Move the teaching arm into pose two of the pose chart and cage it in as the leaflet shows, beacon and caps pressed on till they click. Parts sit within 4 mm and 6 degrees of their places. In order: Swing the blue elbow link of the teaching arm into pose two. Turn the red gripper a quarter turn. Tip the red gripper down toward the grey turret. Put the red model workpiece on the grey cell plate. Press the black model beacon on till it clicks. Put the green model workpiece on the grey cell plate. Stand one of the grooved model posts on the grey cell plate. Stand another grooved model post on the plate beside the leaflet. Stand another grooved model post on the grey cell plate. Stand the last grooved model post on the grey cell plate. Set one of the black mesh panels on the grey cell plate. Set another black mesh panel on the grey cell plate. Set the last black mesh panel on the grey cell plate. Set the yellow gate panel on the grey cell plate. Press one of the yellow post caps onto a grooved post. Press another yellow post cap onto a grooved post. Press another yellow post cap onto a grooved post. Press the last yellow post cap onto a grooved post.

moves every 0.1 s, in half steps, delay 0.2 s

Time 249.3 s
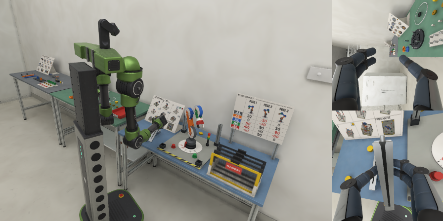C524 R498716648524571566585517451022t500476644i512515646m488515646e447681531 L347662724465507593502600493050t500534646i512467646m488468646e391679602

B472533446
B477526457
B484519470
B491511483
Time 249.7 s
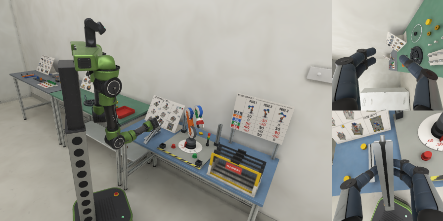C524 R492716636535571561575517436022t500476644i512515646m488515646e423681529 L356662738482507598501600493050t500534646i512467646m488468646e379679609

hold
hold
hold
Rt500529488m500473485
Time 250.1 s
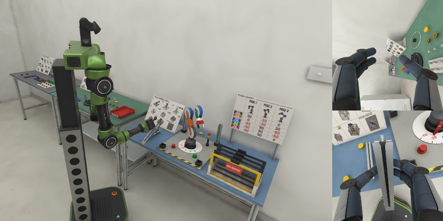C524 R490717633538571559572517433022t500476644i512515646m488515646e418681530 L359662741486507599501600493050t500534646i512467646m488468646e377679610

hold
hold
hold
hold
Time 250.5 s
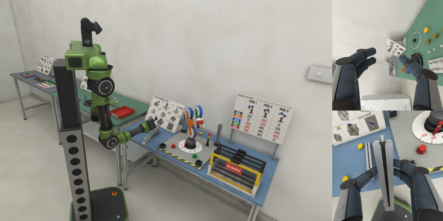C524 R491717633538571559572517433022t500475644i512515646m488515646e418681530 L360662741486507599501600493050t500534646i512467646m488468646e377679611

hold
hold
hold
hold
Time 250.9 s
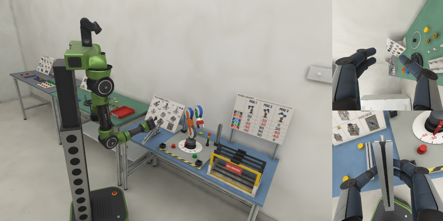C524 R491717633538571559572517433022t500475644i512515646m488515646e418681530 L360662741486507599501600493050t500534646i512467646m488468646e377679611

R507490494505500491500
R517482489513498483500
R532470484522498470500
R541460482530498462500
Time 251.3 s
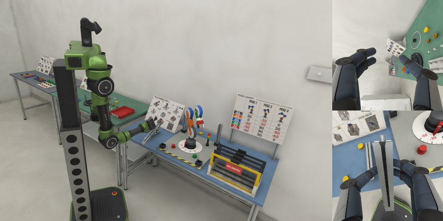C524 R491716633539570560573517433022t500475644i512515646m488515646e418681529 L360662741486507599501600493050t500534646i512467646m488468646e377679611

R547456479536498456500
R547454477537500454500
R545458477538502452500
R545462477538504452500
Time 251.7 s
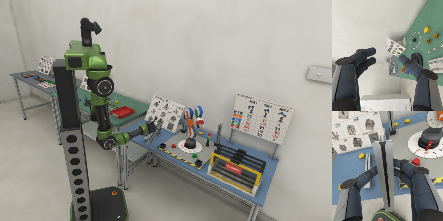C524 R498710631550550570577512437022t500475644i512515646m488514646e415681527 L360662741486507599501600493050t500534646i512467646m488468646e377679611

R540470479536502452500
R538478480533502453500
R527492485527502459500
R520504488521502467500
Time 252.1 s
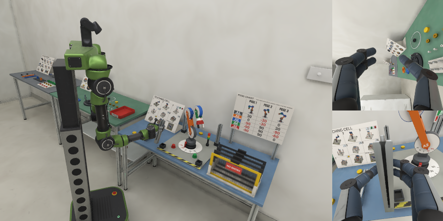C524 R505704628560521577578504438022t500475644i512515646m488514646e415681526 L360662741486507599501600493050t500534646i512467646m488468646e377679611

hold
R504504495
R501500496502500494500
hold
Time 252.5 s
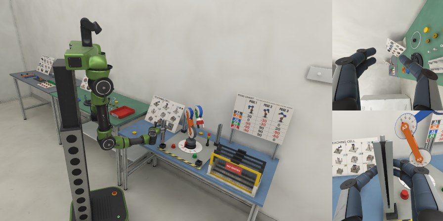C524 R509704626563502578578498437022t500475644i512515646m488514646e416681527 L360662741486507599501600493050t500534646i512467646m488468646e377679611

hold
hold
R499508497502500501500
R498516495
